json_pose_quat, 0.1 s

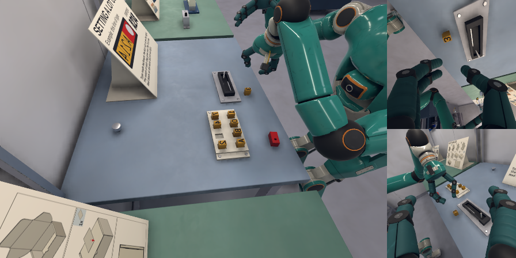R 455 -220 229, 41 88 -23, 85 -46 -24, 126, tips 0 -75 146, 12 74 147, -12 74 147. L 477 -86 128, -2 -48 -88, 92 -35 17, 33, tips 0 26 145, 12 -24 147, -12 -25 147. Base. Camera 739 480 495, -5 -64 -77, -100 8 0
{"right": {"position": [0.455, -0.220, 0.229], "rotation": [0.394, -0.709, -0.337, -0.479], "gripper": 0.126, "thumb": [0.000, -0.075, 0.146], "index": [0.012, 0.074, 0.147], "middle": [-0.012, 0.074, 0.147]}, "left": {"position": [0.477, -0.086, 0.128], "rotation": [0.199, 0.810, 0.532, -0.145], "gripper": 0.033, "thumb": [0.000, 0.026, 0.145], "index": [0.012, -0.024, 0.147], "middle": [-0.012, -0.025, 0.147]}, "base": [0.000, 0.000, 0.000]}

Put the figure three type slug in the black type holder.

{"right": {"position": [0.454, -0.217, 0.230], "rotation": [0.393, -0.709, -0.337, -0.478]}, "left": {"position": [0.477, -0.084, 0.128], "rotation": [0.201, 0.810, 0.532, -0.145], "index": [0.012, -0.025, 0.147]}, "base": [-0.003, 0.021, -0.051]}
